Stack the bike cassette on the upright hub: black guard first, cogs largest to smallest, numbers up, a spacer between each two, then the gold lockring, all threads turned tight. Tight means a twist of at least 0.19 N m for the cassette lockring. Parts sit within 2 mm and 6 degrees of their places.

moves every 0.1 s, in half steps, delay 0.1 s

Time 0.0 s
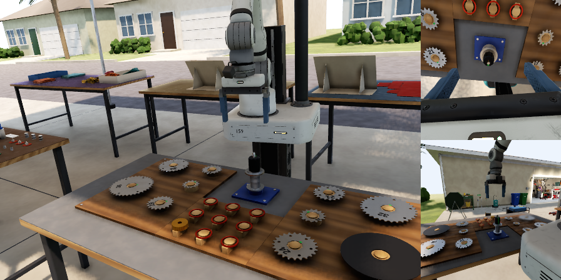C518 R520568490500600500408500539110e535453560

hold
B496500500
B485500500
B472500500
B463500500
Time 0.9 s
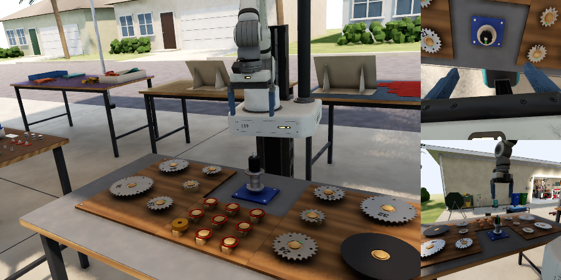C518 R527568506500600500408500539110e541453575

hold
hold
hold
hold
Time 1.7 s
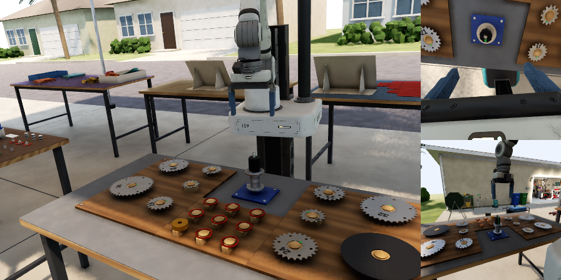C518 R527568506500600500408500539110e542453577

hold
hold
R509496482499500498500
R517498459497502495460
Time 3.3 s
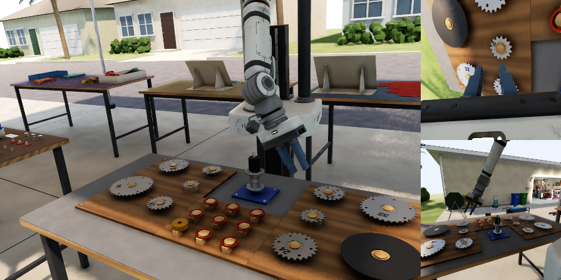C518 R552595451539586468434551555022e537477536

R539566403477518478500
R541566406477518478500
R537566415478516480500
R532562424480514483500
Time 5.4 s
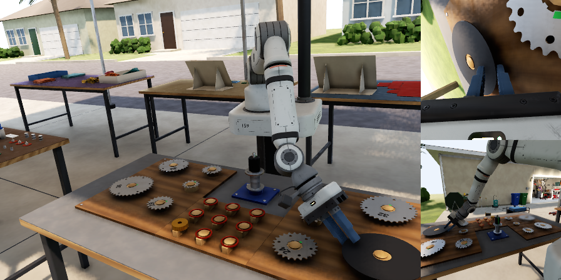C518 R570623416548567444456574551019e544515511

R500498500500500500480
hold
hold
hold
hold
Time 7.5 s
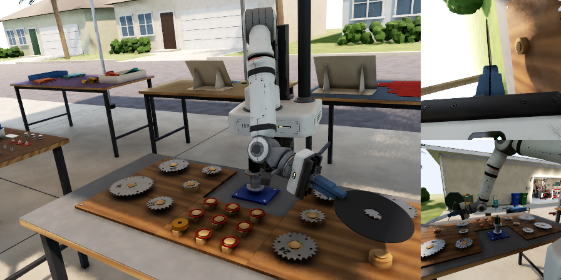C518 R567597422564526428483597520001e535503517

R445446590492496493500
R441456594492496493500
R440466597494498492500
R439472600494498492500
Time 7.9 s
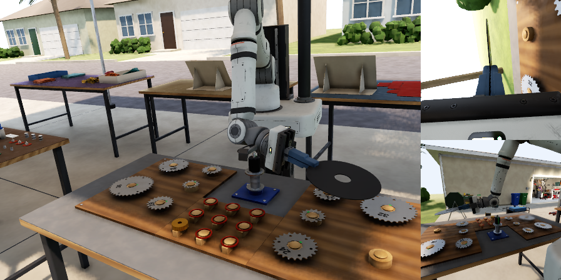C518 R555584442567518428487598513001e526491526

R439478600492496493500
R438484601492496493500
R438490601494496492500
R439494602494496492500
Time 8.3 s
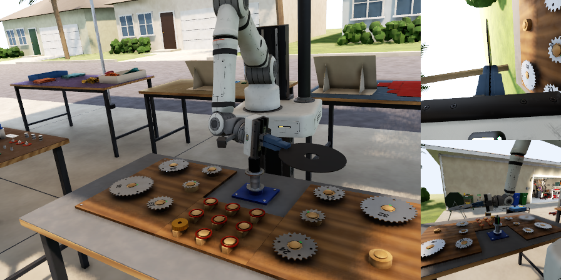C518 R543579462569512428492599508001e516486534

R439500602492496493500
R438506601492496493500
R438512601494496492500
R438522601495496494500
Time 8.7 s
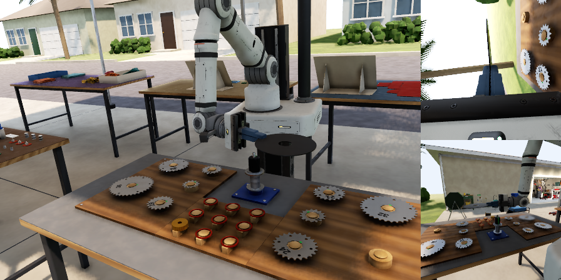C518 R530578482571505429496600503001e502486542

R441530599495498496500
R446542587
R455552573
R470554550
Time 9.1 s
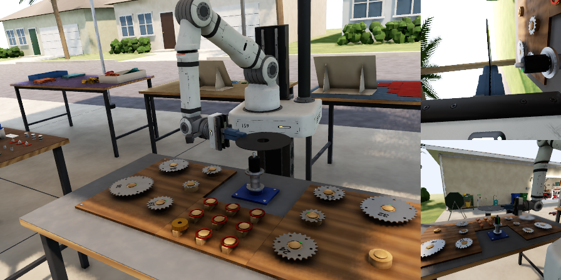C518 R519584501571500430500600500001e486492550

R484548526
R496530509
hold
hold
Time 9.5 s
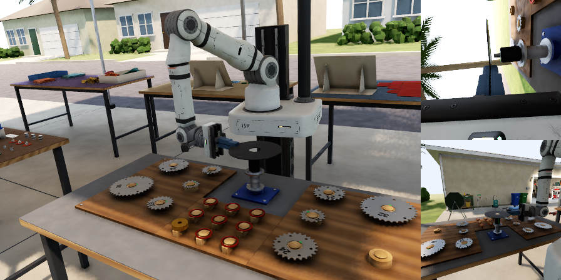C518 R514593507572500430500600500001e477501553

hold
hold
R496508497
R494514497
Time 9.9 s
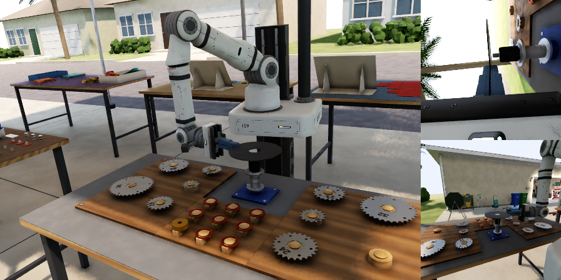C518 R514593508572500430500600500001e477501553

R494518497
R496518497
R500520500
R500520500
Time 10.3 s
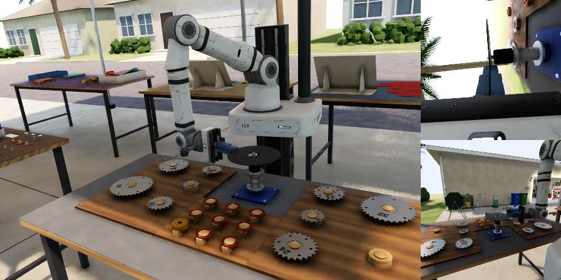C518 R513597507572500430500600500001e476504552

R500522500
R500522500
R500524500
R500524500
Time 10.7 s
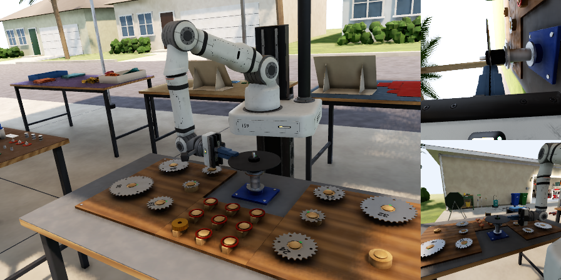C518 R513601507572500430500600500001e474508550

R500522500
R501520502
R500514500
R500506500
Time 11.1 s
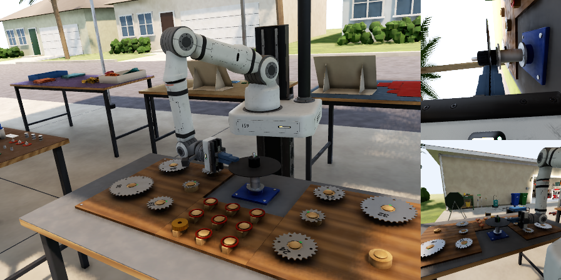C518 R513605507572500430500600500001e473513549

hold
hold
R501498502500500500521
hold
hold
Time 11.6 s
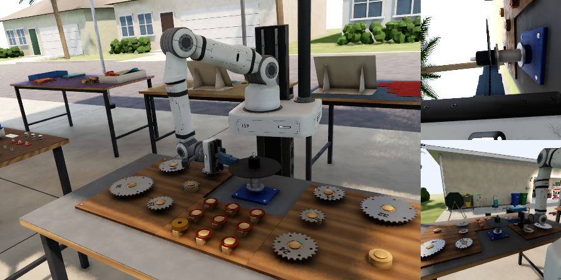C518 R513606507572501430500600500001e473513549

R500500500
hold
hold
R497500504
R489500510
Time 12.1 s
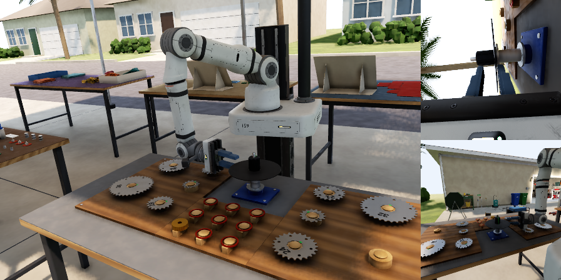C518 R513606507572500430500600500022e473513549

R483500516
R482500516
R487500514
R493498508
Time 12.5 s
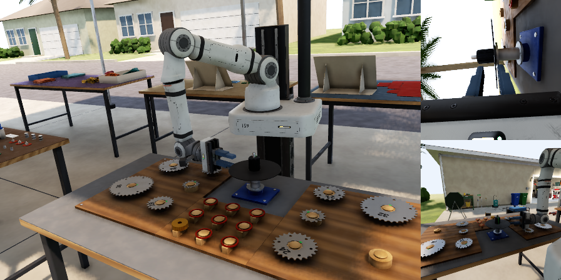C518 R511606509572500430500600500022e471514552

hold
R500500500
hold
R498498501
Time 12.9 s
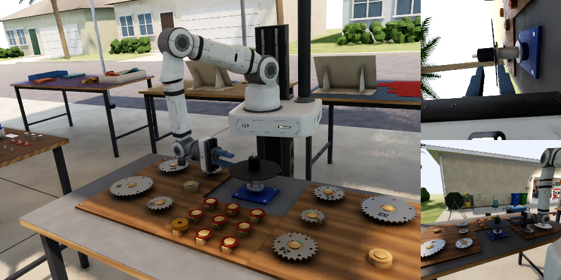C518 R510606510572500430500600500022e470513553

R485486506503504501500
R467476511505508504500
R443478516509518509500
R428486522514526513500
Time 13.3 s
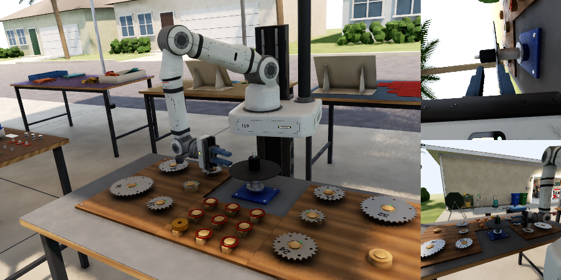C518 R507604511570502428499600502022e469510556

R418494525518532513500
R416498526518532513500
R416502524520532512500
R416504524519532510500
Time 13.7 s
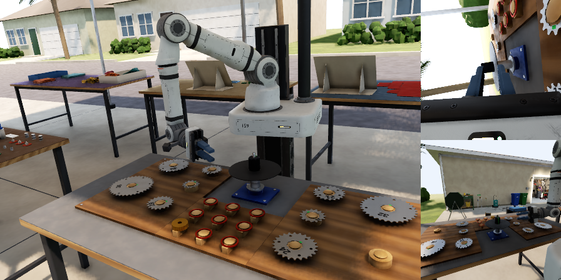C518 R491602516554516417492599514022e468501568

R416506526521532509500
R415508527521534509500
R415510527523534508500
R415512527522532507500
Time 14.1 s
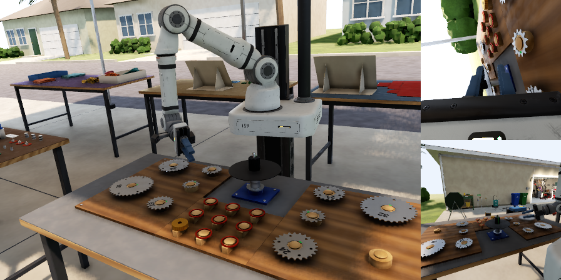C518 R474603521533531411490595530022e469494578

R415514527522532504500
R416516529522532504500
R417516528522534504500
R417518528523534501500
